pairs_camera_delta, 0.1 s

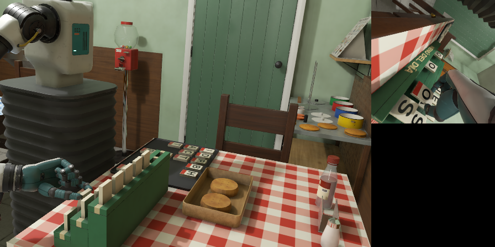R -245 162 770, 94 26 -24, 29 -19 94, 19, tips 15 22 124, 15 67 125, 7 45 63, -10 43 56, -22 42 51. Base. Camera 498, 7 -95 -29

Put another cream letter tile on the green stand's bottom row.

position x=+1 y=+4 z=+2 rotation rx=+0.4 ry=+0.0 rz=+0.3 grip=-15 thumb thumb_x=+2 thumb_y=+18 thumb_z=-4 index index_x=+2 index_y=-17 index_z=-5 middle middle_x=+0 middle_y=+0 middle_z=+0 ring ring_x=+0 ring_y=+0 ring_z=+0 little little_x=+1 little_y=-1 little_z=+1 | base forward=+0 left=+0 turn_left=+0.0
